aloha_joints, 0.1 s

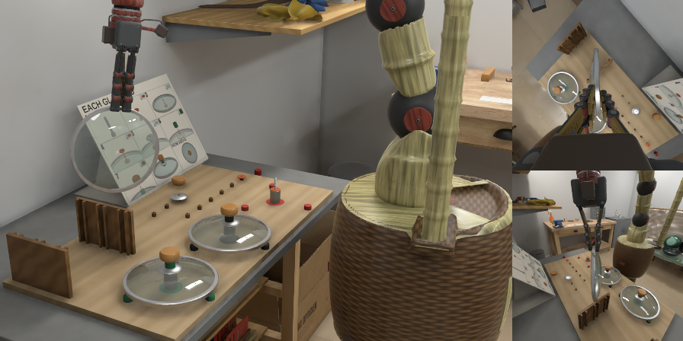R joints -3 17 19 76 12 65 -42, 680 84 355, 5 19 -98, 64 -76 -11, 11. Torso joints 262. Base. Camera -52 1391 772, 28 -89 -37, -95 -30 1
[-0.048, 0.294, 0.325, 1.329, 0.207, 1.134, -0.731, 0.08, 0.262, 0.000, 0.000, 0.000]

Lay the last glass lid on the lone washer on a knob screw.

[0.043, 0.191, 0.364, 1.448, 0.270, 1.085, -0.646, 0.00, 0.262, 0.000, 0.000, 0.000]
